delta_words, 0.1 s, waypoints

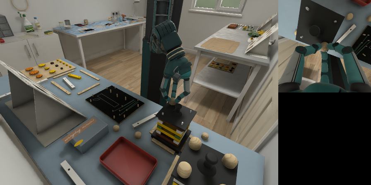R 144 340 446, 1 99 -12, -70 10 71, 18, tips 0 -18 153, 15 9 153, -15 9 153. Base. Camera 501, 2 58 81, 100 -3 0

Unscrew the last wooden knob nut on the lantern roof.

R down 4 ccw 29 tipleft 3 close 15t500506498i498499500m506497498 B500500501
